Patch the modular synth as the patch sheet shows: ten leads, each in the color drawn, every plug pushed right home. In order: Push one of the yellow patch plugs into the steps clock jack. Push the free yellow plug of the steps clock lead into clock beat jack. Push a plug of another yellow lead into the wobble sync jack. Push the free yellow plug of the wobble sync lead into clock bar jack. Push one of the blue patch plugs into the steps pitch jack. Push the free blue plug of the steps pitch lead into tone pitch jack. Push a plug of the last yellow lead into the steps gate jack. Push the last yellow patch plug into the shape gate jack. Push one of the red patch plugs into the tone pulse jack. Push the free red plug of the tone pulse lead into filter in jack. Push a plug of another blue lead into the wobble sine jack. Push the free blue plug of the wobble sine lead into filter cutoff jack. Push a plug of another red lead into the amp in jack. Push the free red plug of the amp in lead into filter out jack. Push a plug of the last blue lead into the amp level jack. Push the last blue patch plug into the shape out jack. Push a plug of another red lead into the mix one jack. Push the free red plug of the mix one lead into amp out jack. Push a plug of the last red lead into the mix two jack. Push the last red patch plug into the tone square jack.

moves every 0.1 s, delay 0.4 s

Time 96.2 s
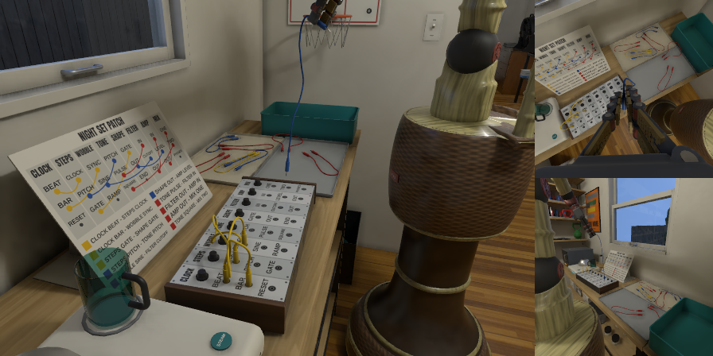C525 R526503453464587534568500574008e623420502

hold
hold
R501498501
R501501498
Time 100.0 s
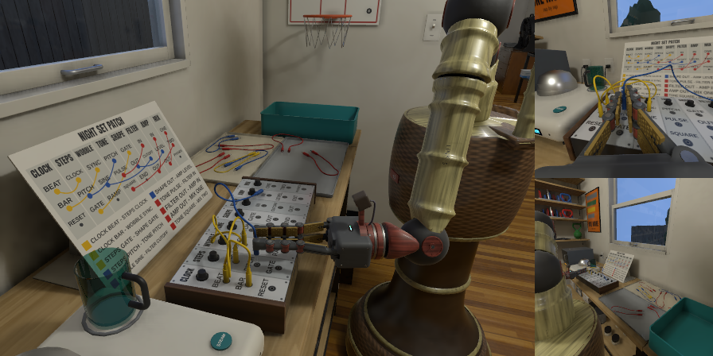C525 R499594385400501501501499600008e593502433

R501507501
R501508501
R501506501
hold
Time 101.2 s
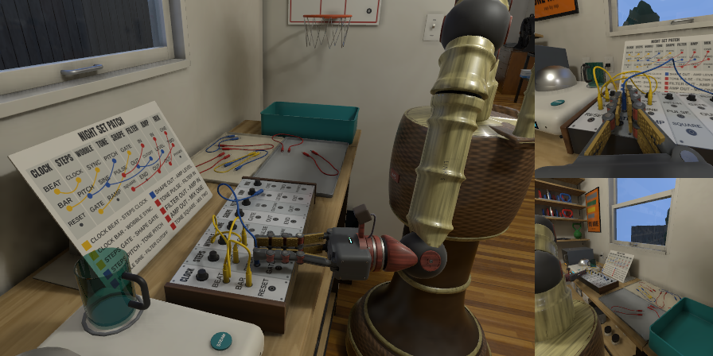C525 R499599385400498501501498600008e593510431

R501510501
R501509501
R501504501
R501500501500499496510
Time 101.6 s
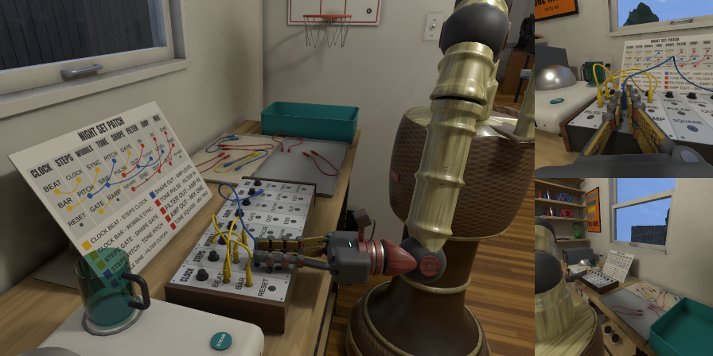C525 R499600385400497501502498600008e593512431

R501499501500499497509
hold
hold
hold
hold
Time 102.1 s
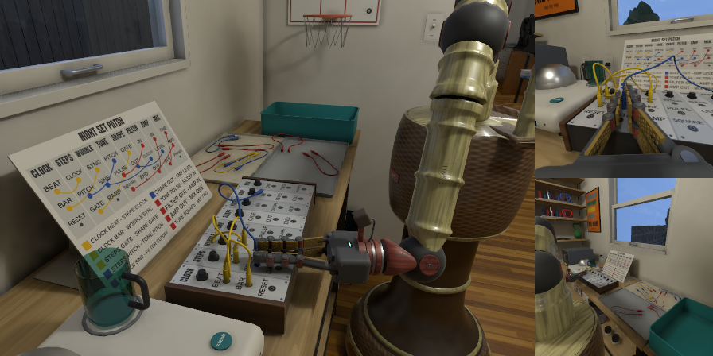C525 R499600385400498501501498600008e593511431

R503496502
R508496502
R516497501
R533496500
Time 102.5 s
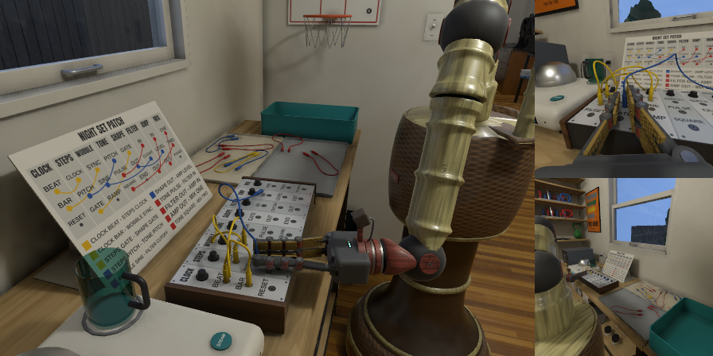C525 R499601385400500501501498600017e593509431

R547493500500500500507
R549477501
R540460504
R523443506499501500500
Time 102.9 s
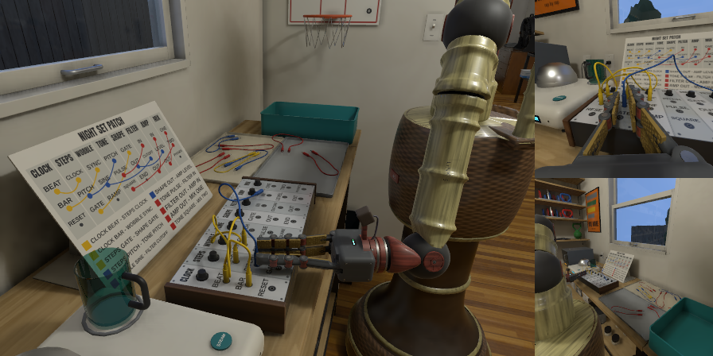C525 R502600385400500500500498600017e595508431

R509436508497503499500
R502435509486510497500
R501439509475517496500
R501448510467523496500
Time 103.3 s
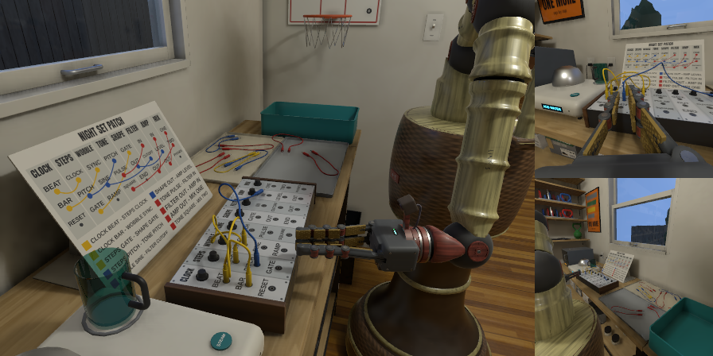C525 R520593386400500500500498600017e606498430

R499458513463526496500
R497467520461528498500
R494473526461530501500
R491480532462531503500
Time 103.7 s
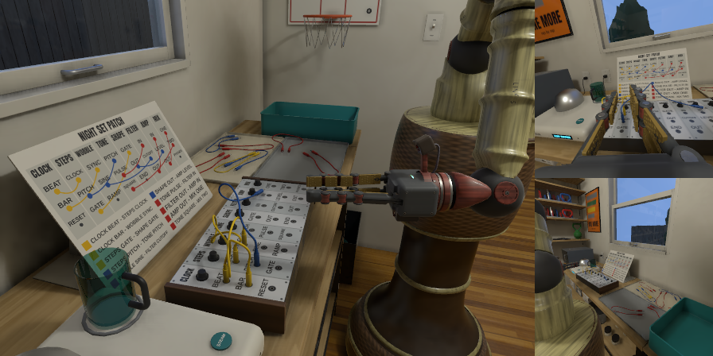C525 R522568389401505511511515598024e611477437

R490487535463531505500
R489493536464532507500
R490497536466533508500
R490499536467534509500e477497510
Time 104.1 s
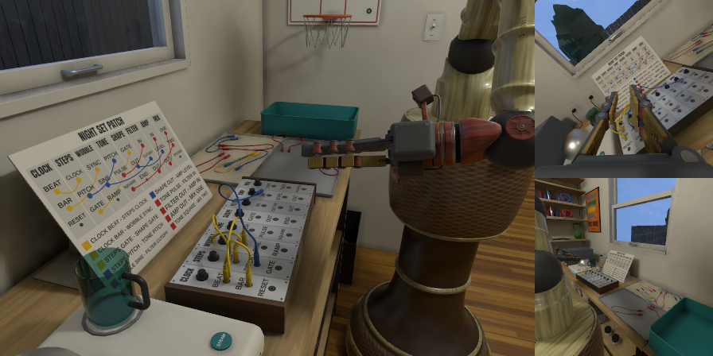C525 R521555396411523539545559567024e610467442

R490499535468535511500e476495512
R489499535470536512500
R489500536471537512500
R490499535472538512500
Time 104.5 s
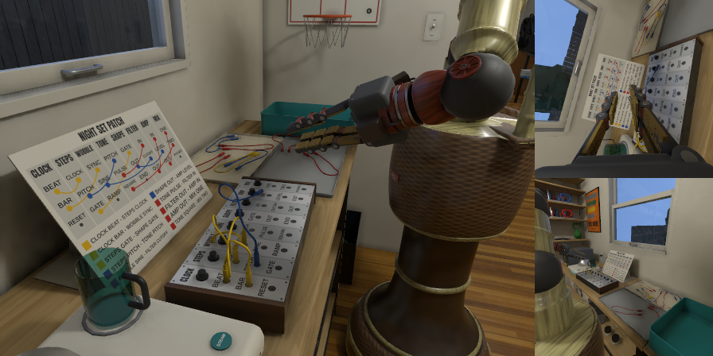C525 R516552410431543558556583505024e604463448

R490499535474539513500
R490499534475540513500
R490500535476541513500
R489499534477541512500
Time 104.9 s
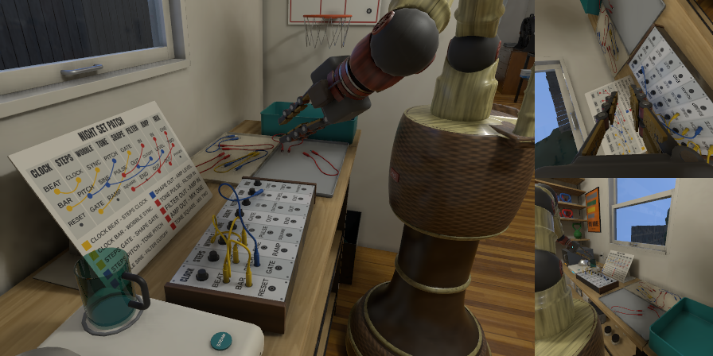C525 R511553424455562565529579445024e595459455

R489500534479542512500
R489501534480543512500
R490505533480543511500
R491512530481544510500
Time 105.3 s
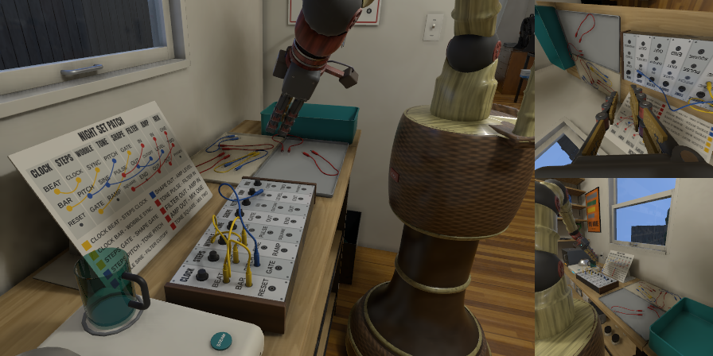C525 R505553439481581556469549418024e587453470

R492518526482545509500
R494525519483545509500
R496531513483545508500
R499540507483544507500
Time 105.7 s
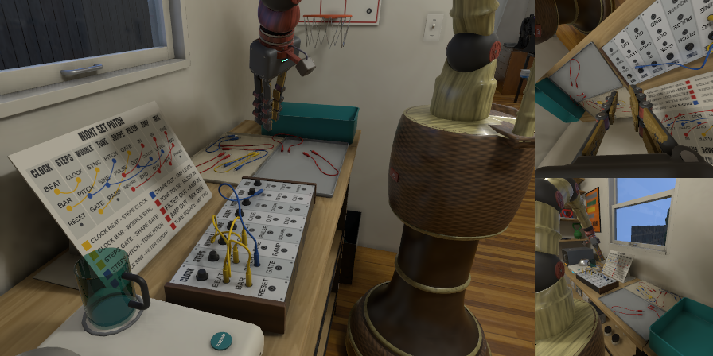C525 R500555451495592540425522438024e584450480

R500545503485540506500
R502545501490528504500
R502538501495514502500
R502526500498504501500
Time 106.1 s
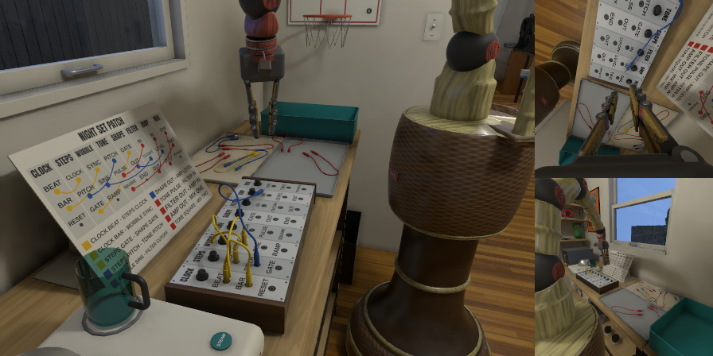C525 R497566459502599516400503494024e580450491

R501514500
hold
hold
R502498502
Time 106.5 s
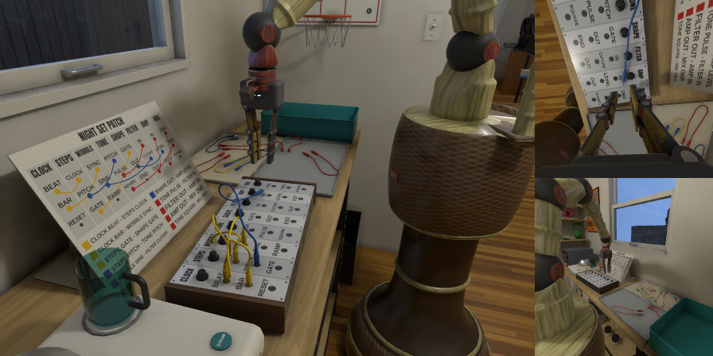C525 R497584459500600501406500535024e577455494

hold
R500499500
R498499495
R495499488500501500500
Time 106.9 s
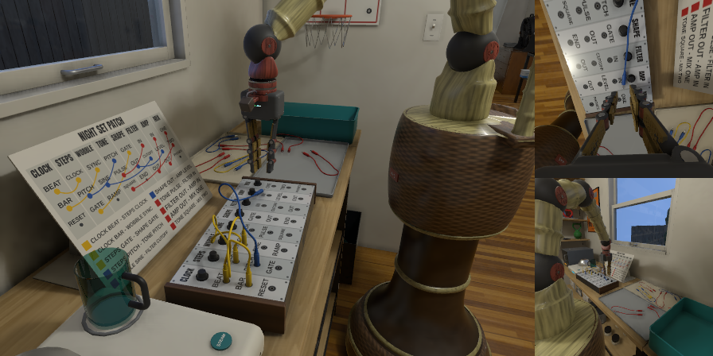C525 R497588459500600500407500536024e576456494

R488500476
R482500466
R478502461
R479504462
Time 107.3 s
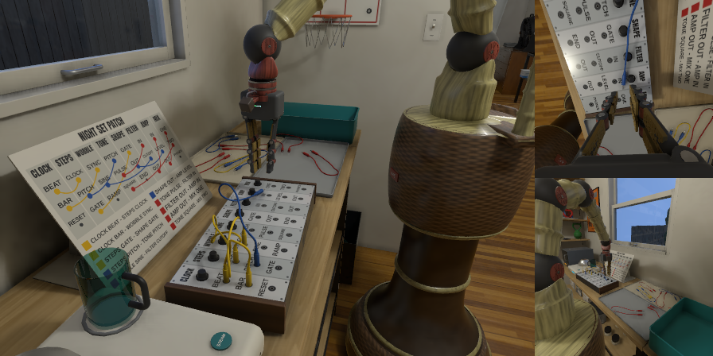C525 R497588459500600500407500536024e575457493

R483509472
R489514482
R495517492
R500516497
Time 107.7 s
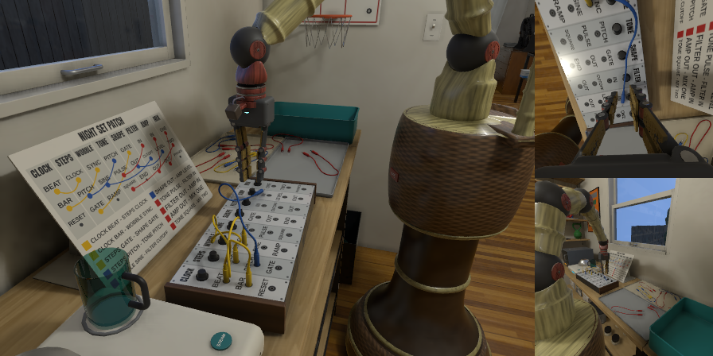C525 R489589443501600501407500536024e568466484

R505510499
R510504498
R520500495
R529498493
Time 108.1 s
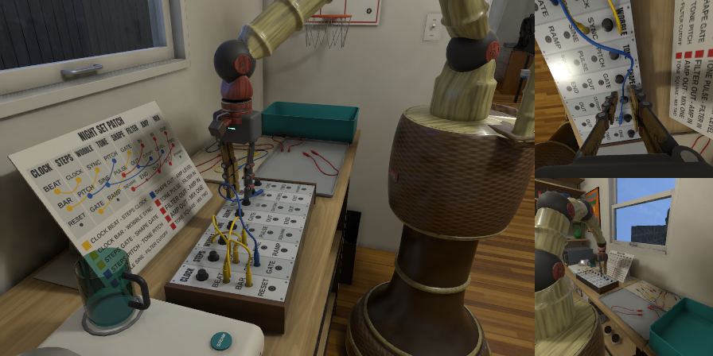C525 R484595436501600501407500536024e565472480

R533497493
R532496495
R524490501
R516484511
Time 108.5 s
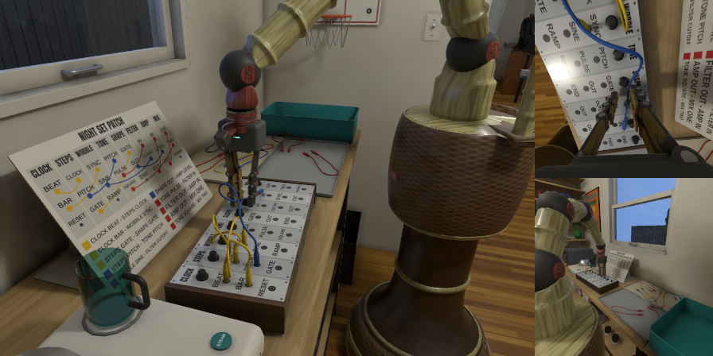C525 R490598434500600500407500536024e568470479

R510480526499499499500
R510482540499498499500
R510487547500498500500
R510491545501498500500
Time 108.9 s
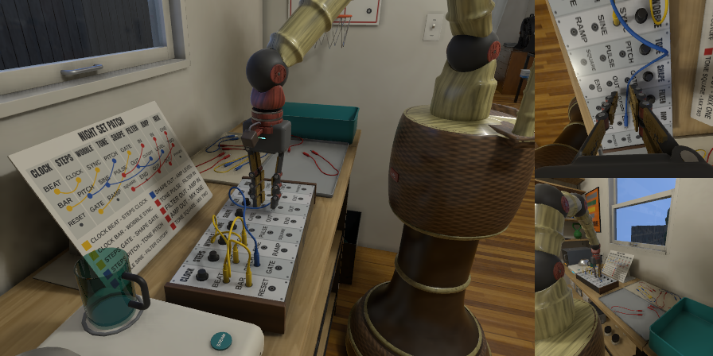C525 R501597433500600500407500536024e573466479

R508496535501498500500
R505498524500498499500
R503499512
hold
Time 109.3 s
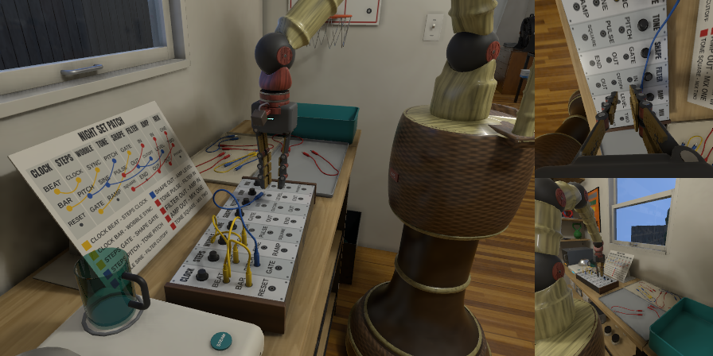C525 R504590449499600499406500534024e579455490

R501498501501500500500
R501498501
hold
R501499501500500500494
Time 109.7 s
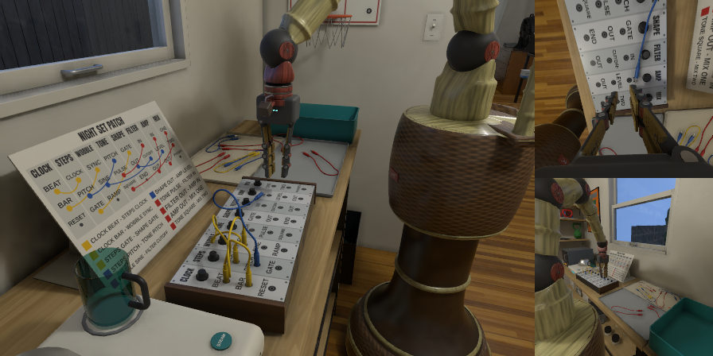C525 R506590457500600499405501532024e580454493

R496500498500501500500
R491503493500504500500
R483507486500508500500
R477511481500511501500
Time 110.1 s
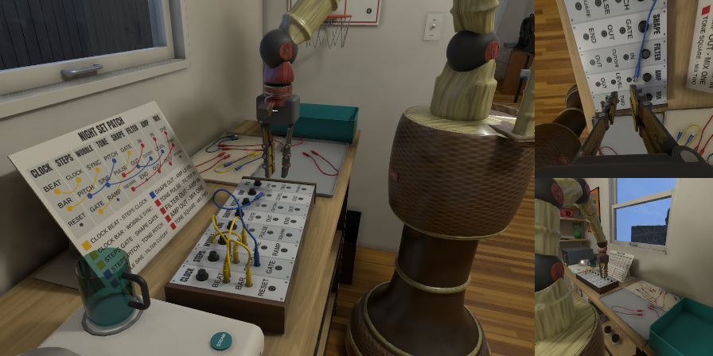C525 R506590457500600500405500532024e580454493

R478513483500509501500
R484513488500506501500
R492509495
R498505499
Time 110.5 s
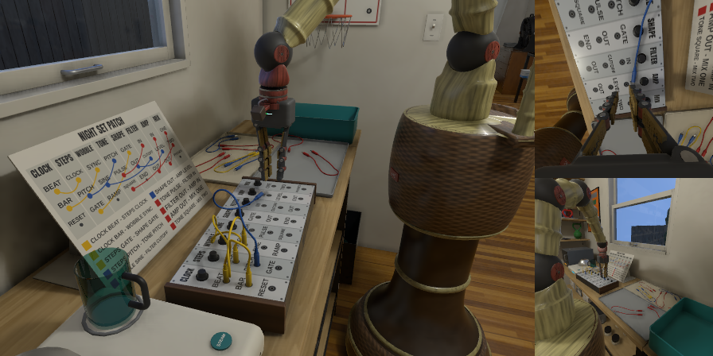C525 R502592454501600500407501537018e576457490

R501504501
R502506501
R501507501
R501505500
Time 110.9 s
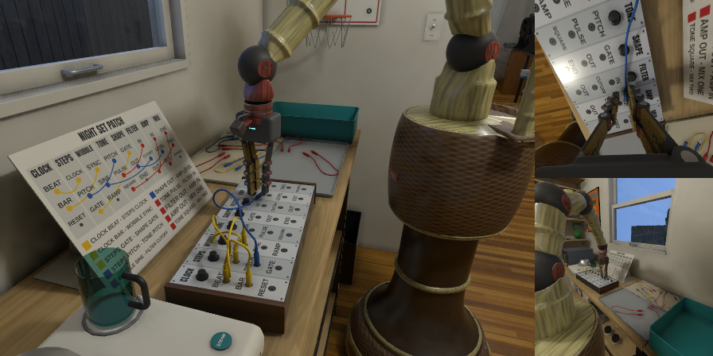C525 R495598448501600501411500546018e570465486

R504501499
R509499497
R512498495
R512499493
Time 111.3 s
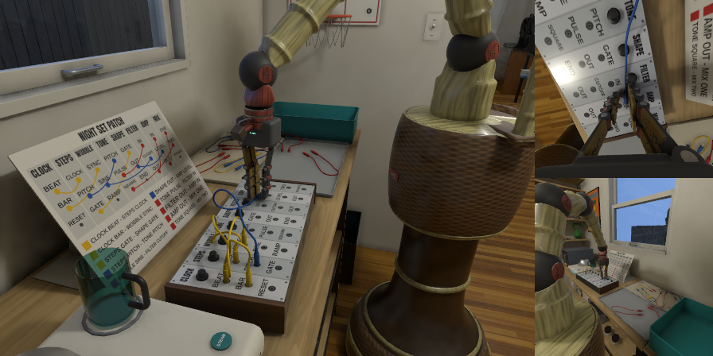C525 R495601448500600500411500546018e569467485

R507499492
R502499493
R499499496
hold
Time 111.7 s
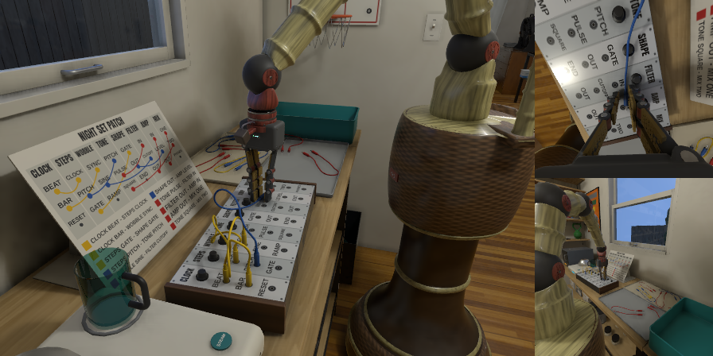C525 R498602446500600500411500546018e571465484

hold
hold
R500499498
R499499496
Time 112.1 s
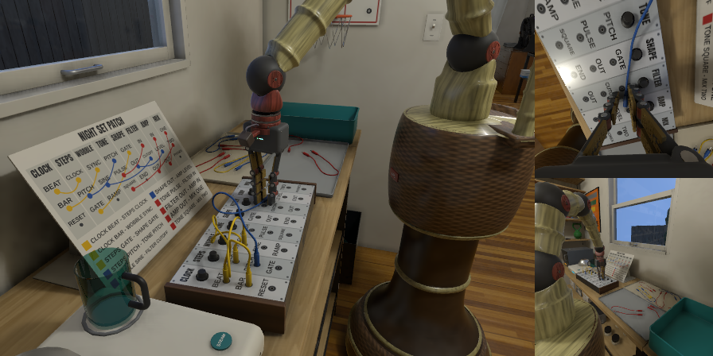C525 R499602444500600501411500546018e571466483

R499500497
hold
hold
R501500501500500500482
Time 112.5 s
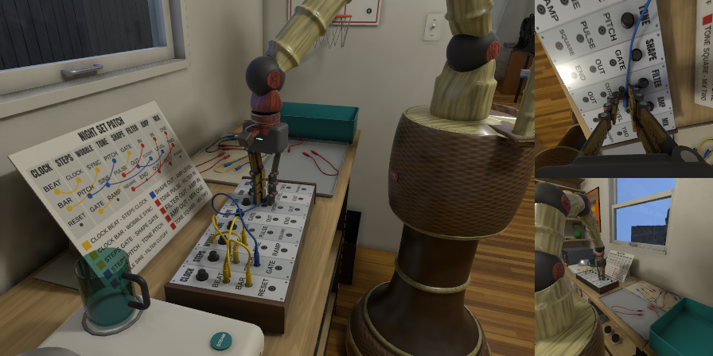C525 R499602443500600500411500546018e571466483

hold
hold
hold
hold
hold
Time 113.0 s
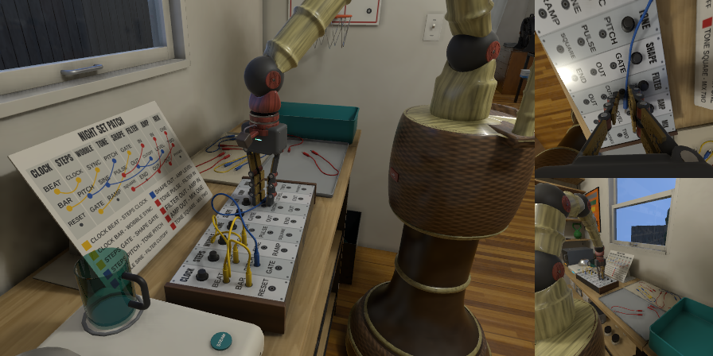C525 R498602442500600500411500546018e570467482

hold
hold
hold
hold
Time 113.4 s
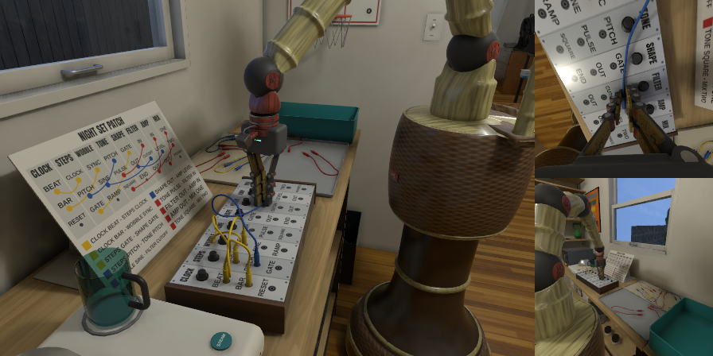C525 R498602442500600501411500546009e570467482

R501492501
R501482500500499500500
R500463499500493501500
R501451498500484500500
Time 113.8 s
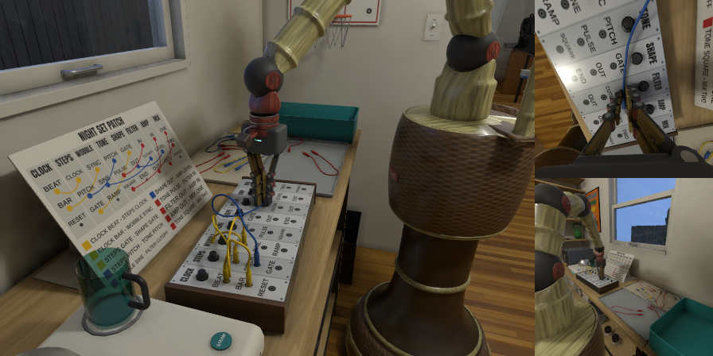C525 R498602442500600501411500546008e570467482

R501453498501469500500
R501465498503456500500
R500476498503450500500
R499480497503449499500
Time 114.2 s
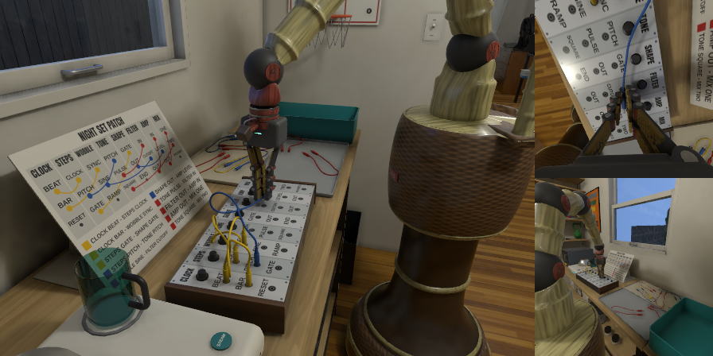C525 R498596442500600501410499543008e573463483

R500481497503448499500
R500481496503448499500
R500480495504448499500
R500481494504448499500
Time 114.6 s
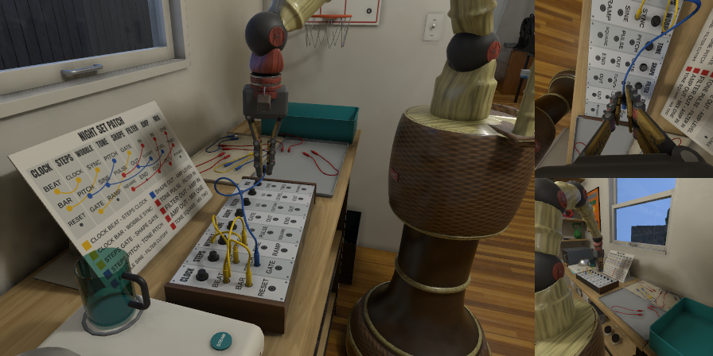C525 R498581441498600503401498489008e577456484

R499482493504448498500
R499483493504449498500
R499483492504449497500
R499484491505448497500
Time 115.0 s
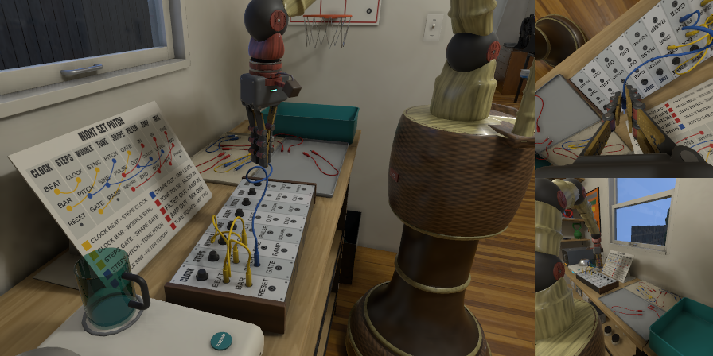C525 R498573438496600506441503419008e580453483

R498484490505448497500
R499486490505449497500e498507491
R498485488505449497500
R499485488506448497500
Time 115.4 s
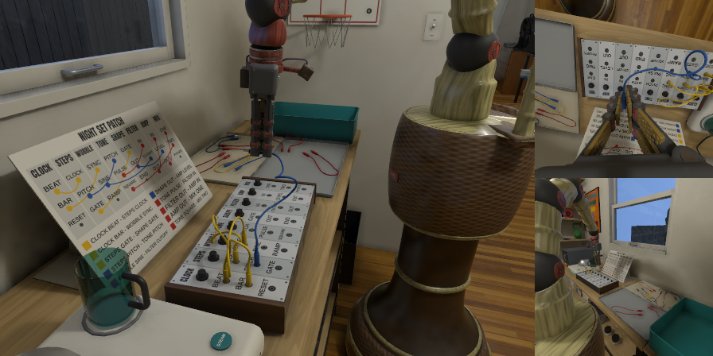C525 R497567435495600508501508400008e581452482

R498485488506448496500
R498487488506449496500
R498487488507449495500
R498486488507449495500
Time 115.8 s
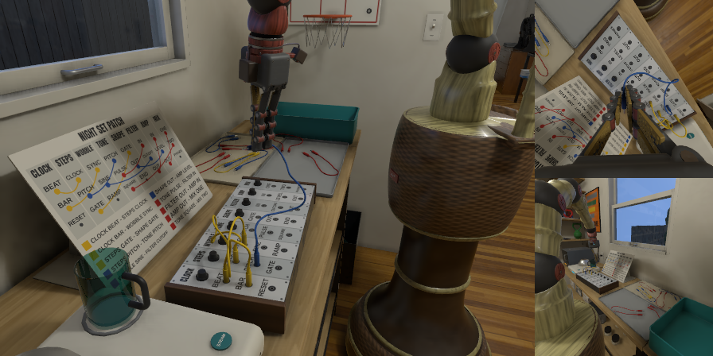C525 R496561429492599511574513434008e582452479

R499486488508449495500
R498488488508450496500
R498490486512457502500
R498495487515466510500
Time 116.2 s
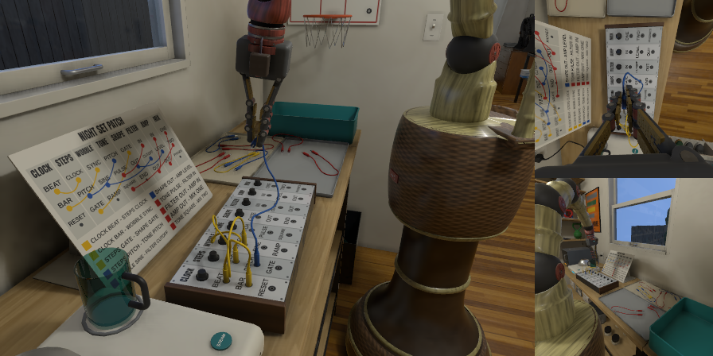C525 R495557425490599513599511493008e582453476

R498501488518476520500
R498507491520482528500
R499513495520485532500
R500515498520485533500
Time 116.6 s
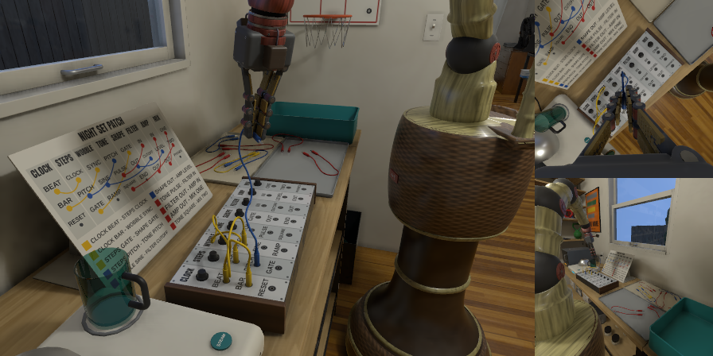C525 R493552418481596519578503563008e584453471

R499515500519486533500
R500515500519486533500
R500516500519485533500
R501520500519485533500
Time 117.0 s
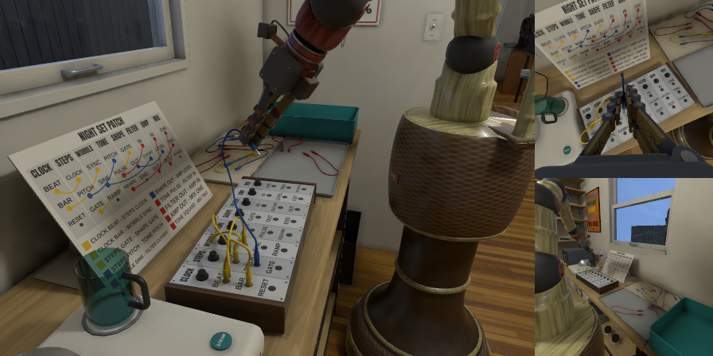C525 R492556415441574533556508582008e594456463

R502532500516487529500
R504544499512490522500
R505553500507494513500
R507554501
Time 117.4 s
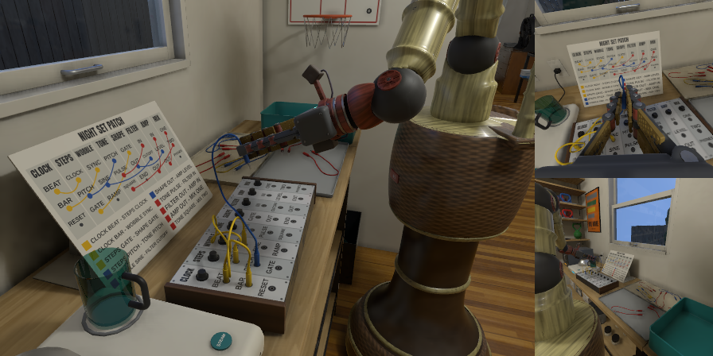C525 R491562414413536533537506593008e597466457

R509542501
R509527500
R507514500
R505508501
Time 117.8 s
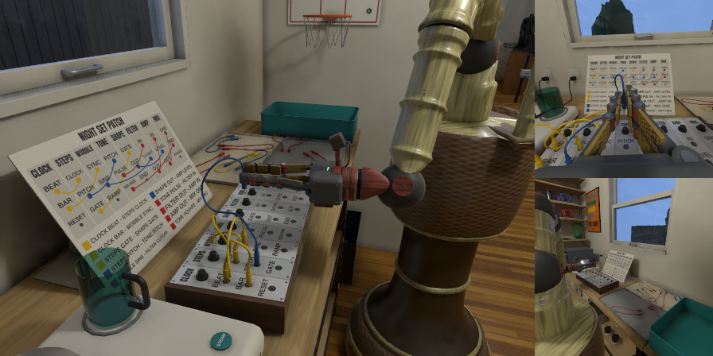C525 R492578413403502523523498597008e592490448

hold
hold
hold
hold
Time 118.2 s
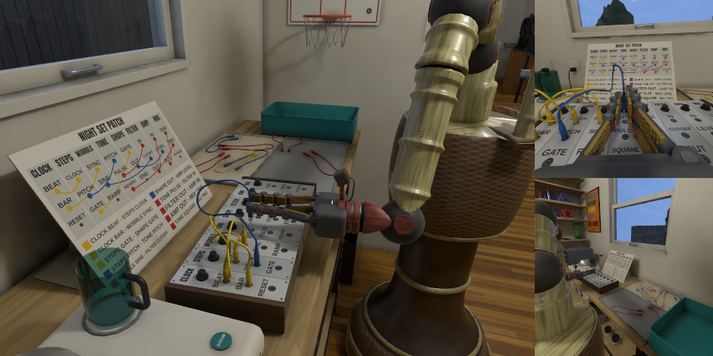C525 R495592413403501522522499597008e592501444

R501498501
hold
R501499501
R501501501501499501500
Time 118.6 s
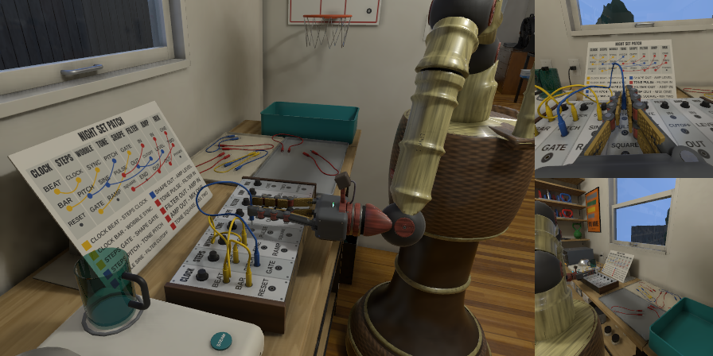C525 R495593413403501522522499597008e592502444

R501504501
R501505502501499501500
R501504501
R501505501
R501505501
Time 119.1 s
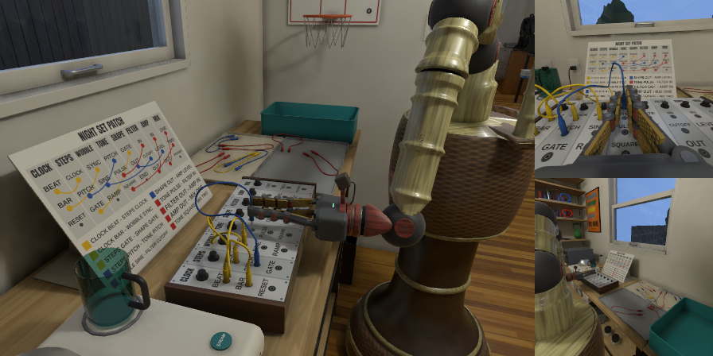C525 R495594413402500522522498598008e591503443

R501506501
R501507501
R501509501
R501509501
